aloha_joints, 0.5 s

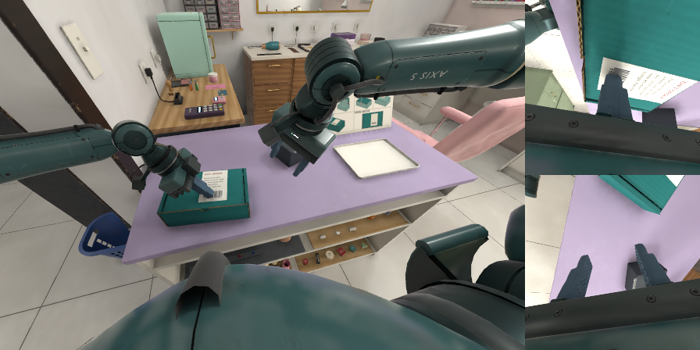R joints 121 50 -106 129 -84 75 -48, 390 -149 189, 28 10 -95, 77 57 28, 59. L joints 94 39 -102 105 109 -57 -39, 430 48 86, -7 -48 -88, 99 -14 0, 0. Torso joints 329. Base. Head -14 46. Camera 107 -20 458, 68 -17 -72, -25 -97 0
[1.641, 0.679, -1.772, 1.829, 1.896, -0.994, -0.684, 0.00, 2.107, 0.872, -1.846, 2.245, -1.472, 1.311, -0.844, 0.54, 0.329, 0.000, 0.000, 0.000, -0.251, 0.798]

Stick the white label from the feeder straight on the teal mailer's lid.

[1.796, 0.798, -1.771, 1.905, 1.936, -1.085, -0.539, 0.36, 2.108, 0.872, -1.845, 2.244, -1.470, 1.312, -0.844, 0.54, 0.328, 0.000, 0.000, 0.000, -0.251, 0.798]
